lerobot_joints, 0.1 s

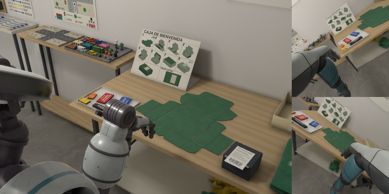R joints 51 -22 -17 131 -27 -115 -3, 610 -1 123, 2 0 -100, 100 2 2, 119, tips 21 -13 152, 30 129 154, 6 130 154. L joints 20 59 37 117 65 -85 6, 562 596 144, 1 -1 -100, -100 0 -1, 119, tips 21 13 152, 30 -129 154, 6 -130 154. Torso joints 366. Base. Camera -98 -578 898, 68 51 -52, 60 -80 -1
{"right_j1.pos": 51.3, "right_j2.pos": -21.7, "right_j3.pos": -16.6, "right_j4.pos": 130.7, "right_j5.pos": -27.2, "right_j6.pos": -114.9, "right_j7.pos": -3.0, "right_grip.pos": 100, "right_thumb_x.pos": 21.4, "right_thumb_y.pos": -13.4, "right_thumb_z.pos": 152.0, "right_index_x.pos": 29.9, "right_index_y.pos": 129.1, "right_index_z.pos": 153.8, "right_middle_x.pos": 5.8, "right_middle_y.pos": 130.1, "right_middle_z.pos": 154.5, "left_j1.pos": 19.9, "left_j2.pos": 59.2, "left_j3.pos": 37.1, "left_j4.pos": 116.8, "left_j5.pos": 65.5, "left_j6.pos": -84.8, "left_j7.pos": 6.4, "left_grip.pos": 100, "left_thumb_x.pos": 21.4, "left_thumb_y.pos": 13.4, "left_thumb_z.pos": 152.0, "left_index_x.pos": 29.9, "left_index_y.pos": -129.1, "left_index_z.pos": 153.7, "left_middle_x.pos": 5.7, "left_middle_y.pos": -130.0, "left_middle_z.pos": 154.5, "t1.pos": 366.3, "forward.pos": 0.0, "left.pos": 0.0, "turn_left.pos": 0.0}

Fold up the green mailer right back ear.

{"right_j1.pos": 56.2, "right_j2.pos": -13.6, "right_j3.pos": -13.2, "right_j4.pos": 126.4, "right_j5.pos": -13.6, "right_j6.pos": -113.0, "right_j7.pos": -0.1, "right_grip.pos": 96, "right_thumb_x.pos": 21.3, "right_thumb_y.pos": -9.5, "right_thumb_z.pos": 152.9, "right_index_x.pos": 29.9, "right_index_y.pos": 124.1, "right_index_z.pos": 154.8, "right_middle_x.pos": 5.7, "right_middle_y.pos": 125.2, "right_middle_z.pos": 154.5, "left_j1.pos": 25.8, "left_j2.pos": 62.6, "left_j3.pos": 26.7, "left_j4.pos": 115.6, "left_j5.pos": 65.0, "left_j6.pos": -79.6, "left_j7.pos": 9.8, "left_grip.pos": 96, "left_thumb_x.pos": 21.4, "left_thumb_y.pos": 9.5, "left_thumb_z.pos": 152.9, "left_index_x.pos": 29.9, "left_index_y.pos": -124.1, "left_index_z.pos": 154.7, "left_middle_x.pos": 5.8, "left_middle_y.pos": -125.1, "left_middle_z.pos": 154.5, "t1.pos": 366.7, "forward.pos": -0.3, "left.pos": 0.2, "turn_left.pos": 0.0}
